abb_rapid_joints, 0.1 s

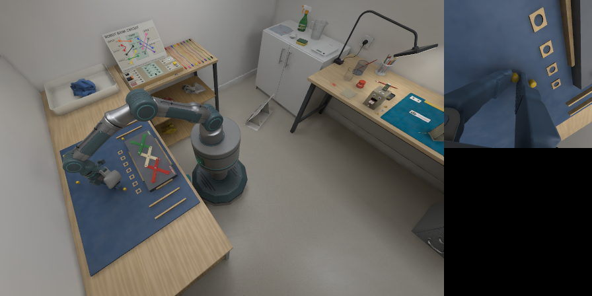R joints 3 44 72 12 76 -51, 647 20 869, -20 21 -96, -66 69 29, 13. Torso joints 48. Base. Camera 406 668 1778, -31 -46 -83, -81 59 -2
MoveAbsJ [2.8,43.8,72.4,11.9,76.3,-50.7], vmax, fine, tool0;
g_MoveTo 13.1;
Set_torso [47.6];
Set_base [0.0,0.0,0.0];

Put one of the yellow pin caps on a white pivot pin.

MoveAbsJ [3.1,37.9,80.5,11.9,74.2,-51.5], vmax, fine, tool0;
g_MoveTo 9.3;
Set_base [0.1,0.0,0.0];
